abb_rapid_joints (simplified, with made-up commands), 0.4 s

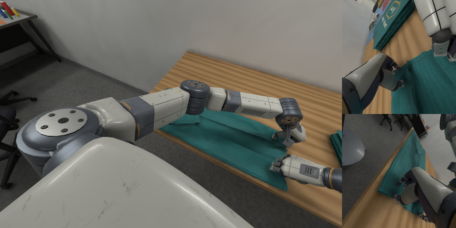R joints 38 62 -52 110 95 -60 -73, 455 -213 18, 24 4 -97, -18 98 0, 16, tips 14 24 124, 15 66 126, 7 44 74, -10 41 66, -21 39 60. L joints 69 -5 -83 57 64 -48 -10, 609 -187 18, 16 5 -98, -35 94 -1, 17, tips 15 -25 124, 15 -70 125, 6 -44 74, -10 -40 66, -21 -39 60. Torso joints 658. Base. Head 39 54. Camera 105 46 560, 46 37 -81, 63 -78 0
T_ROB_R: MoveAbsJ [38.0,61.7,-52.1,109.9,94.9,-60.1,-72.7], v10, fine, tool0;
T_ROB_R: g_MoveTo 16.1;
T_ROB_R: Set_thumb [14.1,23.9,124.5];
T_ROB_R: Set_index [14.7,66.3,125.9];
T_ROB_R: Set_middle [6.7,43.7,73.9];
T_ROB_R: Set_ring [-10.0,40.5,66.1];
T_ROB_R: Set_little [-21.1,39.0,59.7];
T_ROB_L: MoveAbsJ [69.3,-4.9,-82.9,56.7,64.4,-47.6,-10.4], v10, fine, tool0;
T_ROB_L: g_MoveTo 17.2;
T_ROB_L: Set_thumb [14.7,-24.7,124.3];
T_ROB_L: Set_index [14.8,-70.3,125.2];
T_ROB_L: Set_middle [6.4,-43.5,74.1];
T_ROB_L: Set_ring [-9.6,-39.8,65.9];
T_ROB_L: Set_little [-20.8,-39.4,59.5];
Set_torso [658.4];
Set_base [0.0,0.0,0.0];
Set_head [38.8,54.3];

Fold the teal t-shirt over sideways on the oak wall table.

T_ROB_R: MoveAbsJ [37.9,61.2,-52.4,109.8,94.5,-60.0,-72.5], v10, fine, tool0;
T_ROB_R: g_MoveTo 0.0;
T_ROB_R: Set_thumb [14.9,30.5,124.6];
T_ROB_R: Set_index [16.3,56.4,125.8];
T_ROB_R: Set_middle [6.6,43.8,73.4];
T_ROB_R: Set_ring [-10.1,40.6,66.1];
T_ROB_R: Set_little [-20.8,38.9,59.8];
T_ROB_L: MoveAbsJ [69.3,-4.4,-83.5,57.0,64.9,-47.4,-10.5], v20, fine, tool0;
T_ROB_L: g_MoveTo 8.5;
T_ROB_L: Set_thumb [14.7,-31.4,124.4];
T_ROB_L: Set_index [14.7,-64.9,125.2];
T_ROB_L: Set_middle [6.4,-43.6,74.9];
T_ROB_L: Set_ring [-9.7,-39.7,66.0];
T_ROB_L: Set_little [-20.6,-39.4,59.6];
